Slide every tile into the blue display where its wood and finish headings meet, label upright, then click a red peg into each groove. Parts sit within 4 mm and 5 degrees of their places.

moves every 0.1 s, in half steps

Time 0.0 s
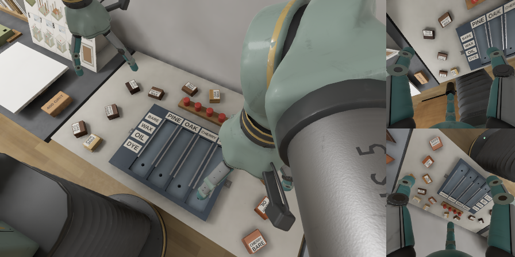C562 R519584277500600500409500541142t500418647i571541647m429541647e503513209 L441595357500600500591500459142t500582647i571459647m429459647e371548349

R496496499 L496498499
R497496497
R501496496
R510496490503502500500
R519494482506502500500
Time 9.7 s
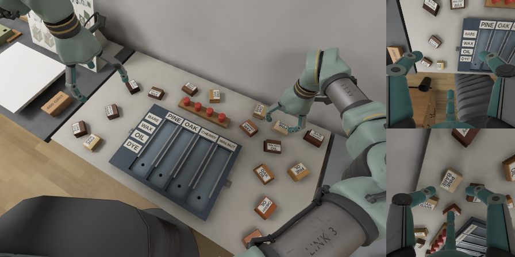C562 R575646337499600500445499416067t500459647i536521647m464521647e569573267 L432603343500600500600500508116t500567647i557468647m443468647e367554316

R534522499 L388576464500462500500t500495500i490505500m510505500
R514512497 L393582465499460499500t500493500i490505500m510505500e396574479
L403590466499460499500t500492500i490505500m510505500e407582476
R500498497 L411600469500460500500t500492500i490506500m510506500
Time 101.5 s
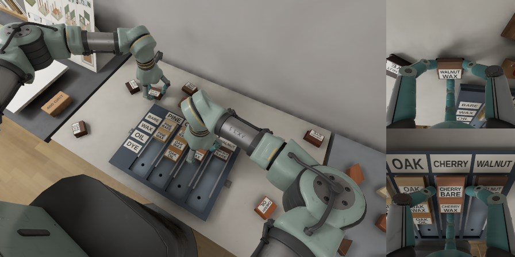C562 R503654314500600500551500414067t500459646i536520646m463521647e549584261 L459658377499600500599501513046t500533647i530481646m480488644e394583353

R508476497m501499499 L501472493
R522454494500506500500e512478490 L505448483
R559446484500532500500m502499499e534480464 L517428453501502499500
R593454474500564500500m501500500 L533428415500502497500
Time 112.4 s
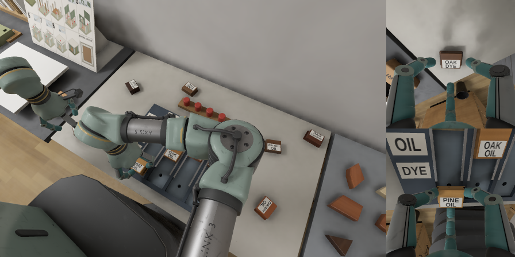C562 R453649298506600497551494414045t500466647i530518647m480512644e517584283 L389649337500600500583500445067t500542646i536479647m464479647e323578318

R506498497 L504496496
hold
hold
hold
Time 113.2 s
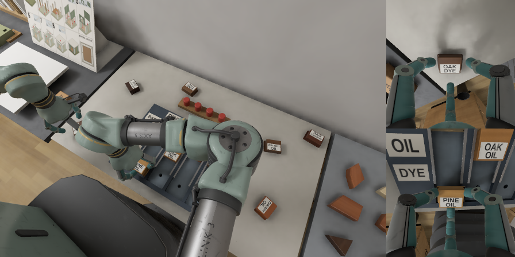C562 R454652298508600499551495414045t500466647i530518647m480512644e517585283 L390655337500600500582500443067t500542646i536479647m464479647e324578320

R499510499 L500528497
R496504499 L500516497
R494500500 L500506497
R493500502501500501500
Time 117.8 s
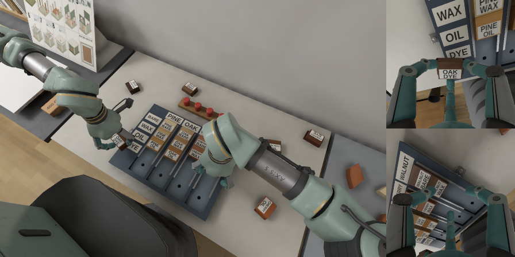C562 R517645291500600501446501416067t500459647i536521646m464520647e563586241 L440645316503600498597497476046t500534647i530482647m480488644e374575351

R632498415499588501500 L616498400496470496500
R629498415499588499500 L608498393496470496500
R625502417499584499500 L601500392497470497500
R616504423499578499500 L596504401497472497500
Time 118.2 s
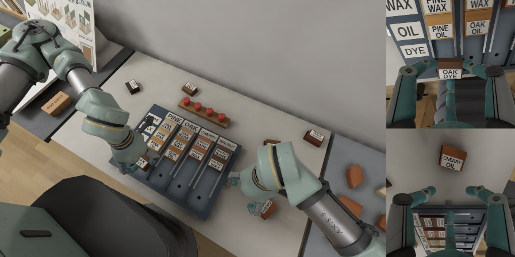C562 R540646276500600500411500454067t500459647i536521646m464520647e572588216 L459645298505600497600495494046t500534647i530482647m480488644e406581352

R597512437499558499500 L578514422497480497500t500487496m504502499
R571520454499534499500 L561520447499488499500
R537518475 L533518473
R514510491500504500500 L512512490
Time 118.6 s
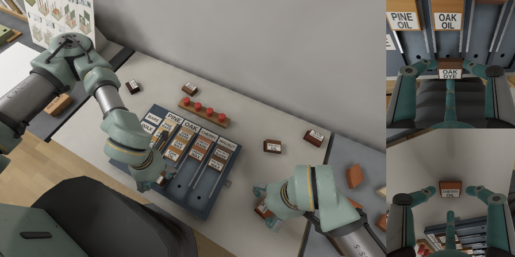C562 R552649268500600500403500474067t500459647i536521646m464520647e573589202 L470649289505600497600495501046t500534647i530482647m480488645e425586347

hold
hold
R496498499 L497498500
hold
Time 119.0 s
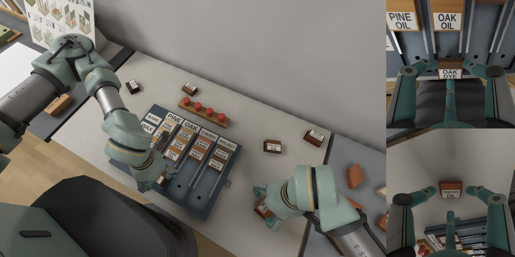C562 R552649269499600500403499474067t500459647i536521646m464520647e573589201 L470649289506600497600494501046t500534647i530482647m480488645e425587347

hold
hold
Li487515494m503503499
L494498500
R493496502 L492498500
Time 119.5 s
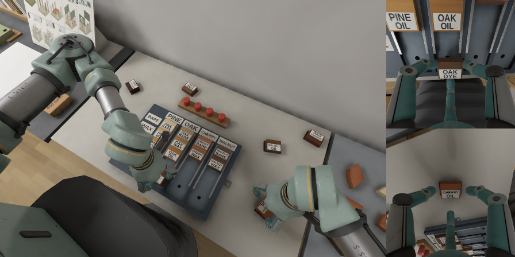C562 R552650269499600500403499474067t500459647i536521646m464520647e573589201 L470649289506600497600494501046t500534647i530482647m479488645e425587347

hold
L494498500
hold
L497498500
hold
R497500500 L497500500
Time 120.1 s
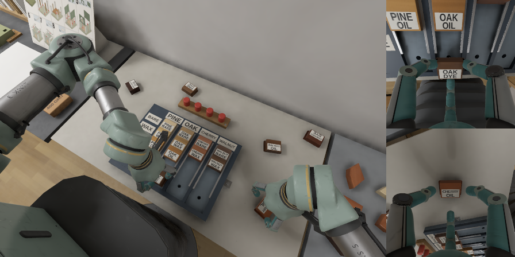C562 R552649269499600500403499474067t500459647i536521646m464520647e573589202 L469649289506600497600494501046t500534647i530482647m479488645e425587347

R494516500 L499508501497500500500
R494532500500500497500 L497516503496502502500
R494542500 L497520503
R497538500 L497516500m502502499
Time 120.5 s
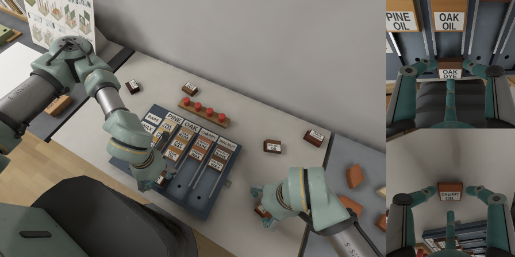C562 R551654269500600500403500474067t500459647i536521646m464520647e573592202 L469652290505600495600495500046t500534647i530482647m479488645e423589348

R497526500 L496510502
R499514499 L493504502
L490500502
R497500500 L489500503501500501500
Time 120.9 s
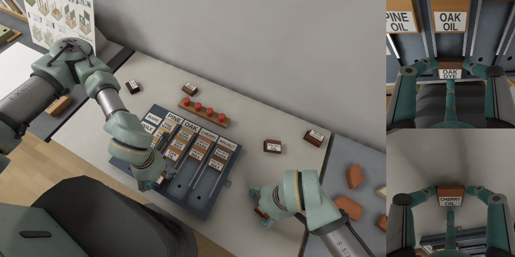C562 R552658269500600500403500474067t500459647i536521646m464520647e572594202 L469653290505600495600495500046t500534647i530482647m479488645e422590348

L493502502503500506500
L494504500505498510500
L496506499506498511500
L496506499
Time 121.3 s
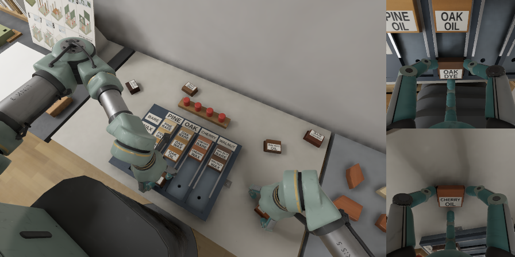C562 R552658269500600500403500474067t500459647i536521646m464520647e572594202 L469654290501600497600499500046t500535647i529483646m479489645e425589347

L496502502503500506500
hold
hold
Rt500501499i499499500m501499499 L494500500i488512495m503500499
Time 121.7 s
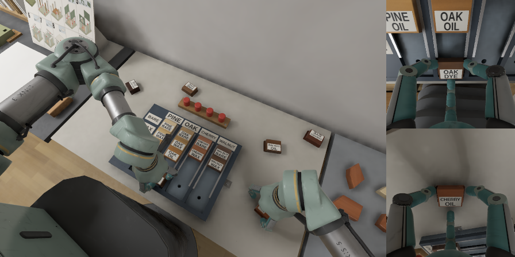C562 R551658269501600500403500474067t500459647i536521646m464520647e572594202 L469654290499600498600501500046t500535647i529483646m479489645e427589346

Rt500510500i492495500m509495500 Lt500493498i495507498m501500500
Rt500512500i490494500m511494500 Lt500501500i500500501m499500500
Rt500512500i490494500m511494500 L493498502t500502500i501499500m498499500
Rt500499500i501500500m511494500 Lt500502500i503499500m497499500
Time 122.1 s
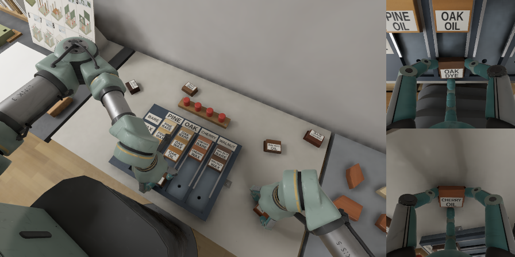C562 R551658269501600500403501474051t500466648i531520647m474515647e572594203 L468654290499600498600501500049t500538647i529482646m478489645e427588346

Rt500504498i495495498m503498498 Lt500502500i504498500m496498500
Rt500509497i489491496m506497497 L499498501500500500500t500505500i507497500m489493501
Rt500514495i484489494m508495494 L502498507501508499500t500505500m489493501
Rt500513496i486489495 L506498511503514497500t500505499m491493501
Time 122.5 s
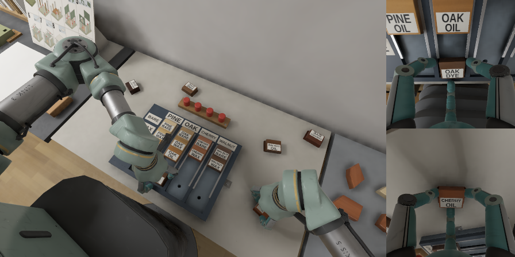C562 R551658269501600500403500474045t500467646i530520646m480512644e572594202 L469654291499600499600501498065t500544647i535479646m468483646e426588347

Ri487488495m507496497 L509496520503514497500t500502500
Ri487487495 L515496528t500498500
Rm506497498 L523496540501498499500t500497500
L528498549501492499500t500497500i499500500
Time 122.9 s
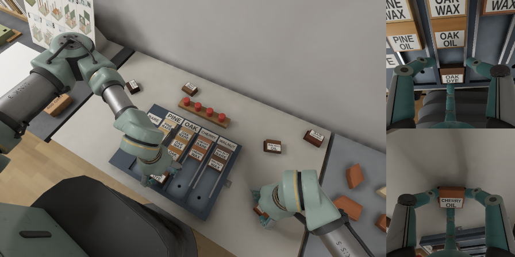C562 R551658269501600500403500474045t500467646i530520646m480512644e572594202 L472654296500600500600500494068t500543646i537479646m465480646e425586347

L527498550501488499500
L524498545500488500500
L518498531500492500500
Ri488486495 L510498518
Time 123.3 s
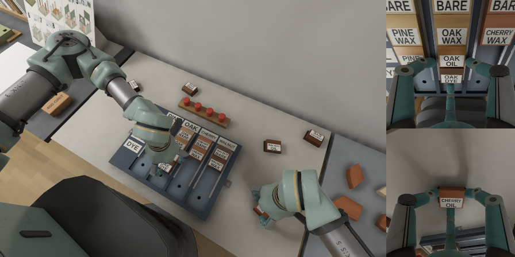C562 R551658269501600500403500474045t500467646i530520646m480512644e572594202 L476654304500600500600500500066t500542646i535479646m465479646e423585348

hold
hold
hold
R494472500 L499476504
R484448502500492500500 L499454513500496500500
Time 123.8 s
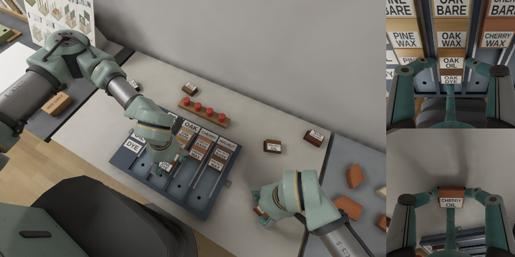C562 R551658269500600500403500474045t500467646i530520646m480512644e573594202 L477654304500600500600500500067t500542646i535479646m463479646e423584348

R452428507500464500500 L506432541501488499500m501501500
R414428513499430499500 L511432570500476500500
R380448519497402497500i488485495m506498498 L520448604500466500500
R363472523494388497500 L525472625500460500500
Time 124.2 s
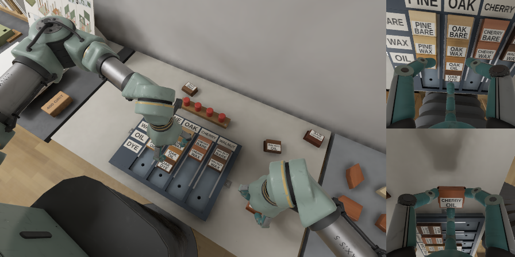C562 R540646271501600500418501443045t500467646i530520646m480512644e573587210 L479643315500600500599500512067t500542646i535479646m464479646e419577350

R356490524494382497500 L527490638500456500500
R354496525493380499500 L527496641501456499500
R354498525494380500500 L527498638501456499500
R352498523494382500500 L527496635501456499500
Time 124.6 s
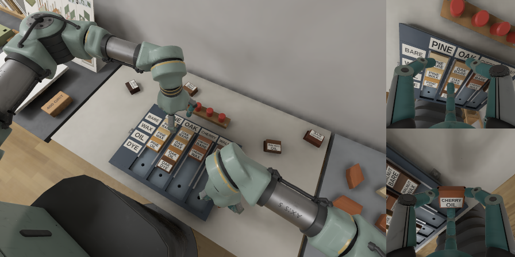C562 R518645275504600498468499405045t500467646i531519647m481512644e567584234 L484642336500600500594500535067t500542646i535479646m464480646e415575351

R356498522494384500500 L525498628501458499500
R363502520492390500500 L525498619501460499500
R386512516493416502500 L522498608503464500500
R415522511496448502500 L522498600503468500500
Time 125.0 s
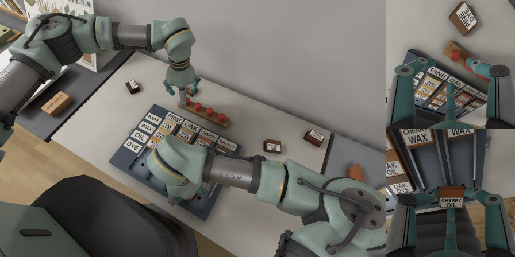C562 R491646280506600497541494409045t500467646i531519647m481512644e552581258 L489642362500600499580500560067t500542646i535479646m464480646e420576350

R452520504499476501500 L521500588503472500500
R480512501m504497498 L521502577503474500500
L518510566503476500500
L515516558503480500500
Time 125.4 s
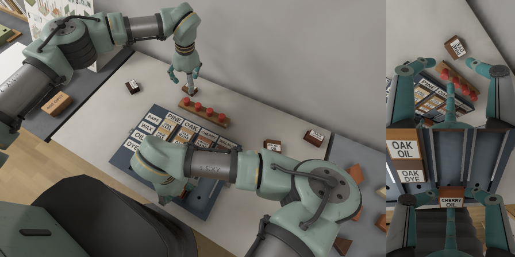C562 R485649281506600496551494414045t500467646i531519647m480512644e547583263 L493643377500600500569500572067t500542646i535479646m464480646e429577346

L508528544501486499500
L504534531501492499500
L501528517
L499516504
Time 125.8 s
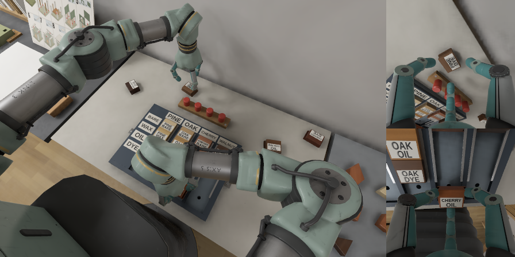C562 R485649281506600497551494414045t500467646i531519647m480512644e547583263 L494648384500600500564500577067t500542646i535479646m464480646e437581343

L499504499
hold
hold
Ri487485494m504498499
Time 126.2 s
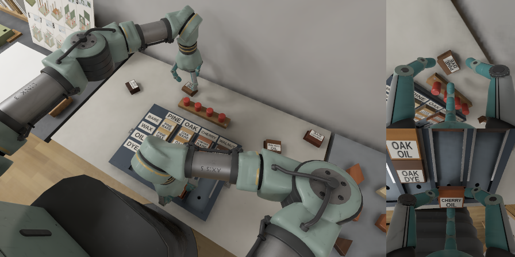C562 R485649281506600497551494414045t500467646i531519647m480512644e547583263 L494650385501600500564499577067t500542646i535479646m464480646e437582342

hold
hold
hold
R500498497 L498496493
R501498496 L498494490
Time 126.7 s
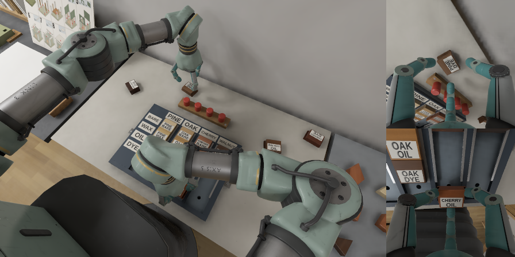C562 R485649281506600497551494414045t500467646i531519647m480512645e547583263 L494650384501600500564499577067t500542646i535479646m464480646e437582342

hold
L497496492
hold
hold
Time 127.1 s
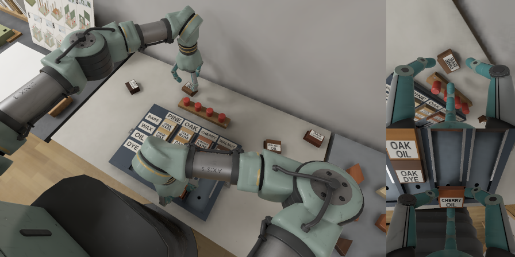C562 R485649280506600497551494414045t500467646i531519647m480512645e548583263 L495649384501600500564499577067t500542646i535479646m464480646e436581343

R499500499 L497500494
R496508499 L497514494
R496516499m503498499 L498530493499502501500
R496518499 L497540494
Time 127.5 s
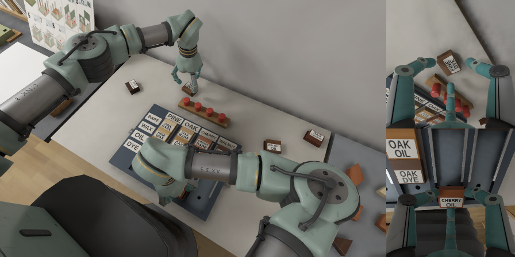C562 R484651281506600497551494414045t500467646i531519647m480512645e547584263 L495653383500600500564500576067t500542646i535479646m464480646e437583342

R497516500 L498538493
R496510499 L498528496
R494504500 L497516494
R492500500501500501500
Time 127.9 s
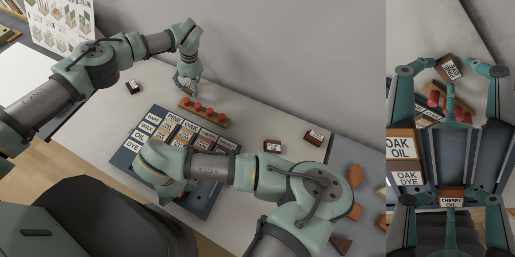C562 R484653281506600496551494414045t500467646i531519647m480512645e547586263 L495658383500600499565501576067t500542646i535479646m464480646e439587341

R492500503503500503500
R494502500504498507500
R499504499506498508500
R499506499506500508500
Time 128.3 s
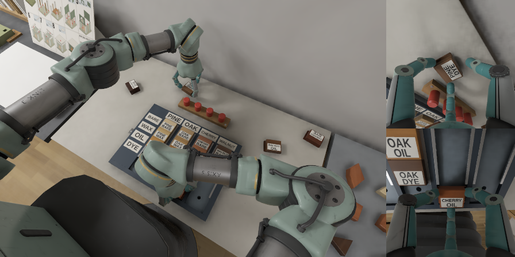C562 R483654281503600499551498414046t500468646i531520647m480513645e548587262 L495658383500600500565500576067t500542646i535479646m464480646e439587341

R499504499504500507500 L496498496
R499502499
L496498496
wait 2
Rt500506499i493492498m501499500 Lt500492500i493504500m507504500
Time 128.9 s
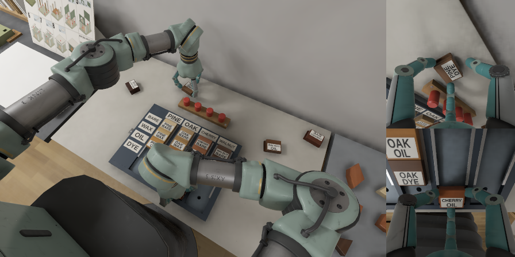C562 R484654281500600500551500414045t500468646i531520646m480513645e549588260 L495658383500600500565500576067t500542646i535479646m464480646e439587341

R497498500t500500501i500500501m501500500 Lt500488500i490506500m510506500
Rt500498500i501501500m499501500 Lt500488500i490506500m510506500
Rt500497500i502501500m497501500 Lt500488500i501500500m499499500
Rt500496500i503501500m496502500 Lt500494500i498500499m502500499
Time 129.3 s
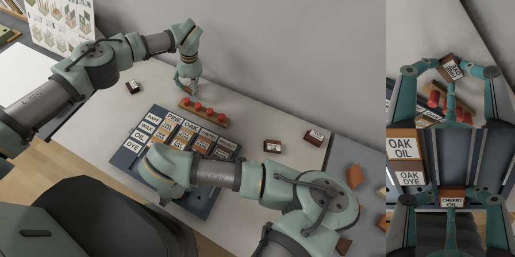C562 R483654281500600500551500414050t500466647i533522647m479514645e549588260 L495658383500600500565500576050t500528647i531483647m468484647e439587341

R500500500t500493500i507502500m489506501 Lt500499499i493502498m507502498
R506498503500510500500i508502500m488506501 Lt500498497i487507496m514507496
R510496507500518500500t500494500i509501500m489505501 Lt500494497i483509495m517509495
R516496518t500498500i507501500 Lt500493497
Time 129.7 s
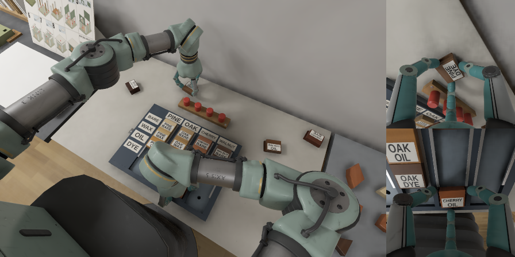C562 R484654282500600500547500412067t500459647i539523647m468519646e550589260 L495658384500600500565500576047t500527645i531485646m469485646e439587341

R521496530i502500500 Li484506495m515506495
R530498547500496500500i496498500
R537498560500490500500i494497500 Lm516505495
R542498569500488500500m499500500 Li484505495
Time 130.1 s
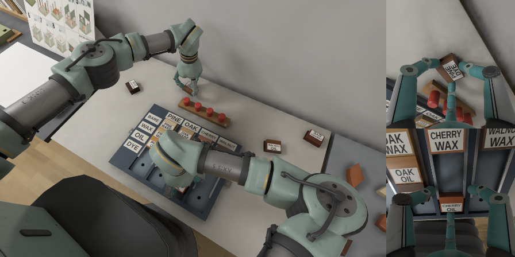C562 R489654289500600500547500411069t500458647i539522647m465521646e551587259 L495658383500600500565500576047t500526645i530485646m469485646e439587341

R543498574500490500500
R537498565
R531498554i499500500
R521498533
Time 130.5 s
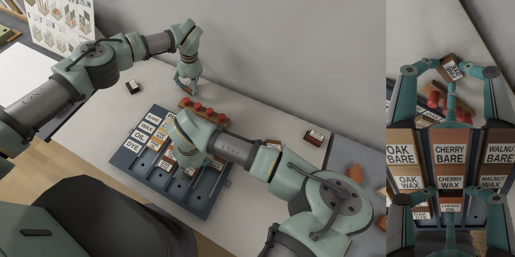C562 R496654301500600499550499414067t500458647i536521646m464521646e551584259 L495658384500600500565500576046t500526645i530485646m470485646e439587341

R512498519
R504498507
hold
hold
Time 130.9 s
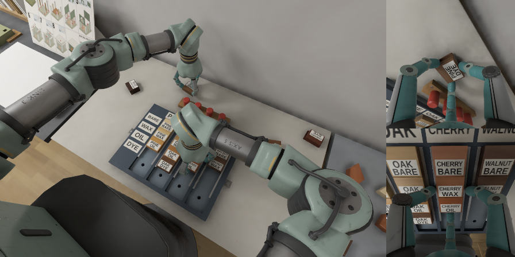C562 R498654304500600500550500414067t500458647i536521646m463521646e550584260 L495658384500600500565500576046t500526645i530485646m470485646e439587341

hold
R507476498 L496474493
R521456501500498500500m501500500 L494450489500502500500
R557444509500492500500 L489426479501518499500
R592454515500486500500 L482422467500538500500
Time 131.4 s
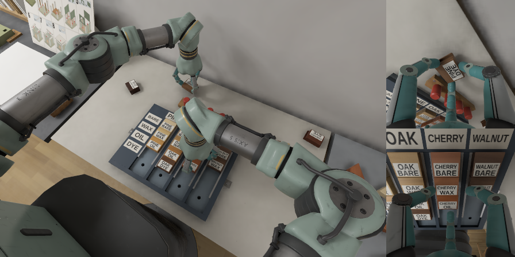C562 R501649305500600500552500414067t500458647i536521646m464521646e552580258 L494652383500600500567500575046t500526645i530485646m470485646e436583343

R624470520500482500500 L476432455500554500500
R641486522500480500500 L473450444499562499500
R648494524500478500500 L470470436499566499500
R648498524500476500500 L467484428499572499500
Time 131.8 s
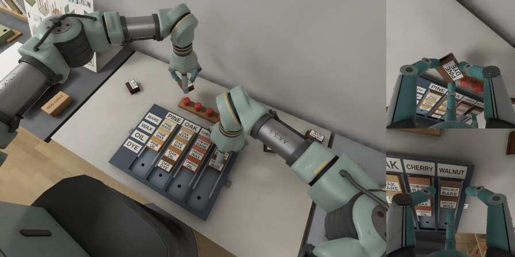C562 R525645309500600500561500421067t500458647i536521646m464521646e559574249 L490643374501600500588499547046t500526645i530485646m470485646e424575348

R647498525500476500500 L461492419499578499500
R645498524501476499500 L455496411499586499500
R642498524501478499500 L452496403498594496500
R634502521501480499500 L449496397498600496500
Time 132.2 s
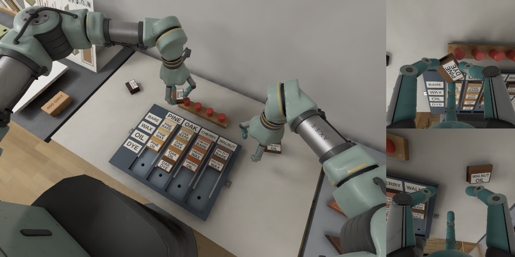C562 R548646313500600499571500429067t500458647i536521646m464521646e561573245 L484642361501600500600499505046t500526645i530485646m470485646e412572351

R608512516501484499500 L447496390500606497500e448498509
R577520512501490499500e488526522 L444498387500608497500e459496506
R541518506 L444498384500612497500
R516516501 L444500384501612496500t500494498i483504495
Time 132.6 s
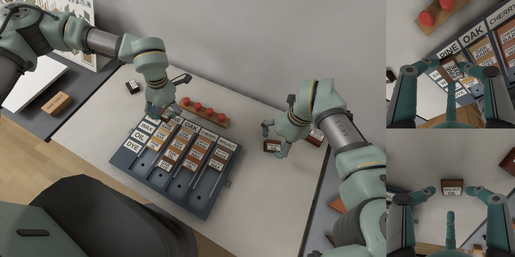C562 R567649317500600500577500436067t500458647i536521646m464521646e560576247 L474642340503600499577496437046t500526645i530485646m470485646e403571353

L442498383501612496500
L444496384501612496500
L444498384503612497500
L445498386504612496500
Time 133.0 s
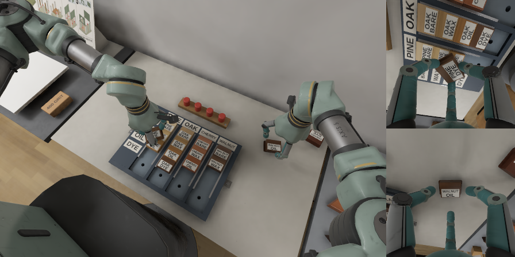C562 R567649317500600500577500436067t500458647i536521646m464521646e560576247 L465642322505600498527497404046t500526645i530484646m469485646e400568353

L447506387504610496500
L450516393503604494500
L459532415500576497500
L470538442499544499500
